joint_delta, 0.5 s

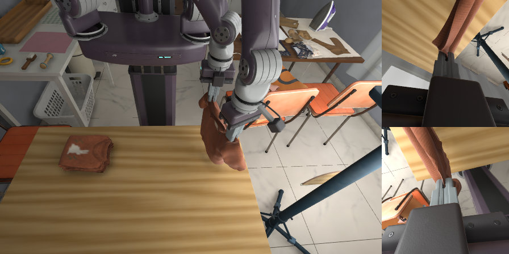R joints -62 41 13 82 0 44 66, 278 227 1088, 0 1 -100, -7 -100 -1, 3. L joints 10 18 35 90 -1 37 -166, 441 261 1092, -1 0 -100, -41 91 1, 2. Torso joints 871. Base. Camera 759 87 1528, -62 11 -78, 7 99 8

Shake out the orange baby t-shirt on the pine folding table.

R526512552542505396474498 L451569531470497425552498 B500500500
